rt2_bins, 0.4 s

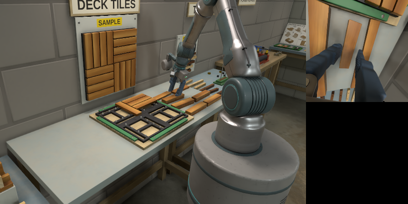R 540 -297 61, 26 -3 -96, 96 -9 26, 41. Base. Camera -194 740 582, 58 -69 -43, -75 -66 5

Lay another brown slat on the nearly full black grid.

0 129 128 111 128 130 128 138 128 128 128
